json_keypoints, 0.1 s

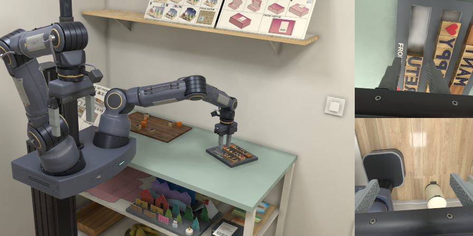R 388 -402 500, 0 0 -100, 0 -100 0, 110. L 410 586 67, 0 0 -100, 41 91 0, 38. Base. Camera 1079 -1089 892, -46 81 -36, 86 51 5
{"right": {"points": [388.0, -402.4, 620.4, 387.8, -337.3, 500.5, 387.8, -467.3, 500.4]}, "left": {"points": [409.4, 586.0, 187.4, 421.7, 612.6, 67.5, 398.2, 559.6, 67.4]}, "base": [0.0, 0.0, 0.000]}

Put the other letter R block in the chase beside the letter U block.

{"right": {"points": [388.2, -402.2, 620.4, 387.9, -337.2, 500.5, 387.9, -467.2, 500.4]}, "left": {"points": [364.0, 592.9, 197.3, 370.7, 621.3, 77.4, 357.6, 564.9, 77.3]}, "base": [0.1, 0.0, 0.000]}
